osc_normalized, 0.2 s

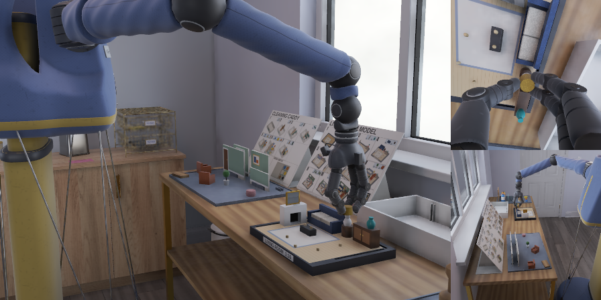R 777 -624 111, 5 3 -100, 93 37 6, 17, tips 0 -21 176, 15 18 178, -15 18 178. Base. Camera 196 -1858 508, 19 96 -18, 98 -20 -2

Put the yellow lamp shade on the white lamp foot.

[0.001, 0.000, -0.009, 0.000, 0.000, 0.000, 0.98, 0.000, 0.000, 0.000, 0.000, 0.000, 0.000, 0.000, 0.000, 0.000, 0.000, 0.000, 0.000]
